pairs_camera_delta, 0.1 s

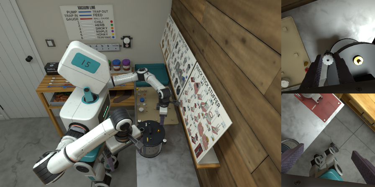R -62 282 746, 1 75 66, -81 39 -44, 128. L 149 195 1214, 0 75 66, -11 65 -75, 33. Base. Camera 1997, -1 -75 -66

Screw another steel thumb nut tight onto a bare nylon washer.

R: position x=+0 y=+0 z=+0 | L: position x=+0 y=+0 z=+0 rotation rx=-0.2 ry=-20.7 rz=-18.1 | base forward=+0 left=+0 turn_left=+0.0
